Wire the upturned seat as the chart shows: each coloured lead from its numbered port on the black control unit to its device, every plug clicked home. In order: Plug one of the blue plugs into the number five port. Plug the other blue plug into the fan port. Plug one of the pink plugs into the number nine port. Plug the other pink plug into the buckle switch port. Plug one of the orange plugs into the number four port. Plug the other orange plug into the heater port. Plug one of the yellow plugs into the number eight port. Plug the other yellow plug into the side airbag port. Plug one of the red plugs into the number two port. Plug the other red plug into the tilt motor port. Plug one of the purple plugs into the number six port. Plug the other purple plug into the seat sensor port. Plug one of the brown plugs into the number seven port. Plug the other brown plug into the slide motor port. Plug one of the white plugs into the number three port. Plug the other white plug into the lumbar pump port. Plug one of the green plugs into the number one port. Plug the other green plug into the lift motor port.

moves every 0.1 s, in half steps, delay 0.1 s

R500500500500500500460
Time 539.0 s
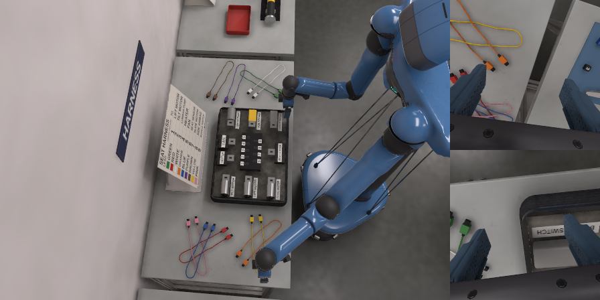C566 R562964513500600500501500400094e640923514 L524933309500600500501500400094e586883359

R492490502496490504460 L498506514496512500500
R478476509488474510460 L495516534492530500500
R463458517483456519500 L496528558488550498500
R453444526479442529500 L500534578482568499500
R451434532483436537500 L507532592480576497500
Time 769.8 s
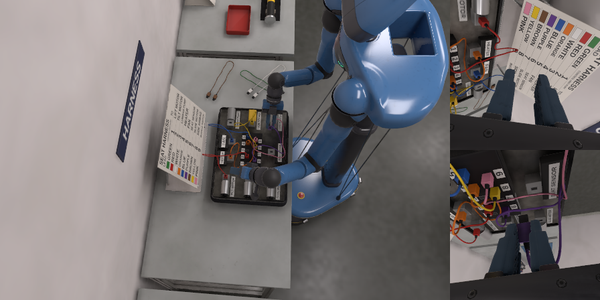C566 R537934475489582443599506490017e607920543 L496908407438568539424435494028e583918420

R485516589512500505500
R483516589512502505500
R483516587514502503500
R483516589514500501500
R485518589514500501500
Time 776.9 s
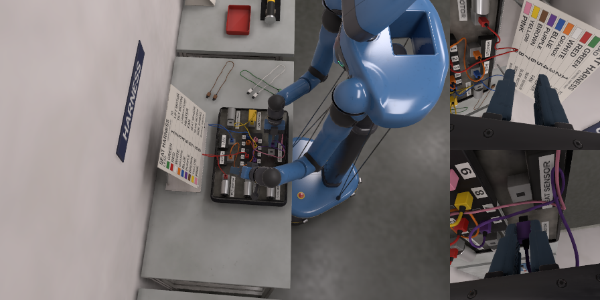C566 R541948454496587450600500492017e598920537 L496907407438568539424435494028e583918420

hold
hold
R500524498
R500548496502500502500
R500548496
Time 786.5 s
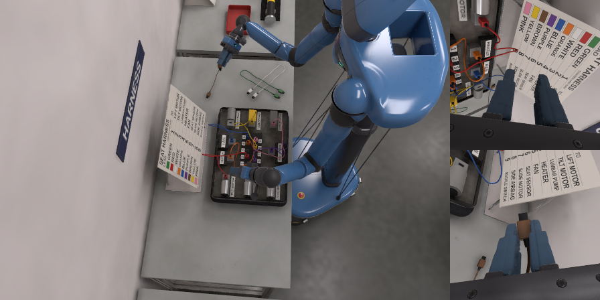C566 R480918553444543429447416490017e580916553 L496908407439568539424435494028e582918420

R531368508548494561500
R533358508554478557500
R529356508557472555500
R525358509559472552500
R522356507561474552500
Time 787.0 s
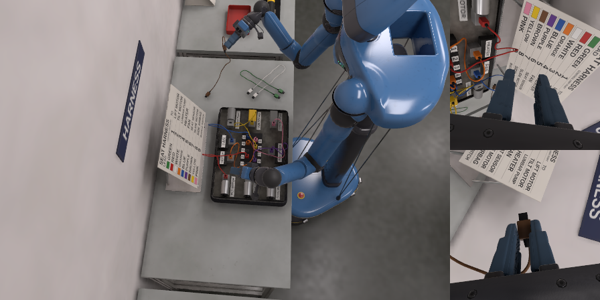C566 R489881555429539442502418443017e575914559 L496908407438568539424435494028e583918420

R520352505561478550500
R518352503559482550500
R514352503557486549500
R512352503549490545500
R510360501541496542500
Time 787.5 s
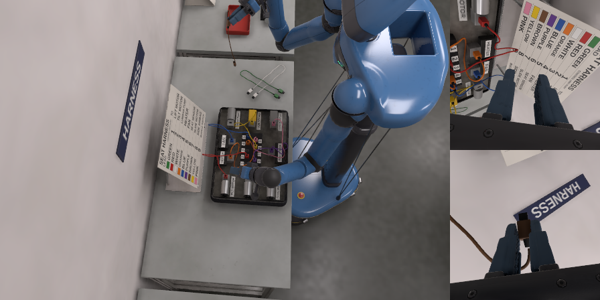C566 R494840557420534450542472414017e552895578 L496908407438568539424435494028e583918420

R508388502526500532500
R506420502513500521500
R504458500507500512500
hold
R500498500
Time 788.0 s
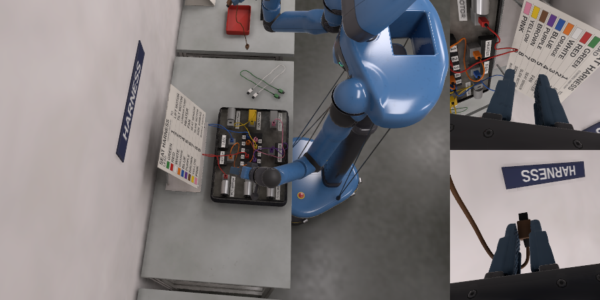C566 R496817557414525455546498411017e543883585 L496908407438568539424435494028e583918420

hold
hold
hold
hold
hold
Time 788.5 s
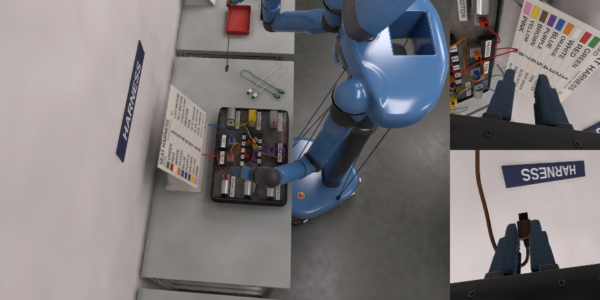C566 R495817557414525455546498411017e543882585 L496908407438568539424435494028e583918420

hold
hold
hold
hold
hold
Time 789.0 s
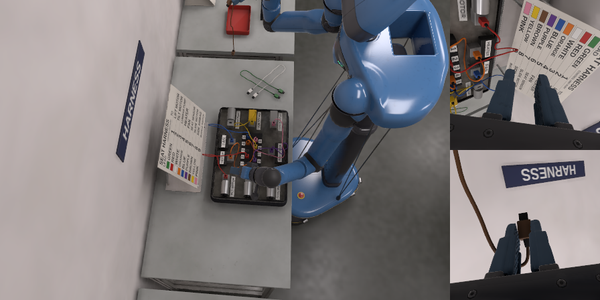C566 R495817557414525455546498411017e543883585 L496908407438568539424435494028e583918420

hold
hold
hold
hold
hold
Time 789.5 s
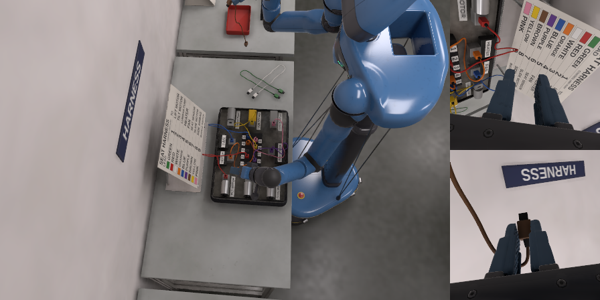C566 R495817557414525455546498411017e543883585 L496908407438568539424435494028e583918420

hold
hold
hold
hold
hold
